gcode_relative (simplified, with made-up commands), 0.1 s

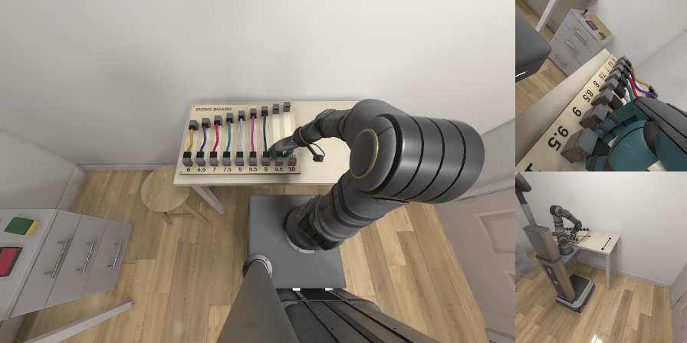R 313 74 850, 1 2 -100, 7 100 2, 20, tips 7 25 103, 16 57 106, 3 59 106. Base. Head 0 66. Camera 1 160 1415, 41 0 -91, 0 -100 0

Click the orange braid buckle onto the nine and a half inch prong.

G91 G1 X1.1 Y0.8 Z0.0 A0.0 B0.0 C0.0 S5.2
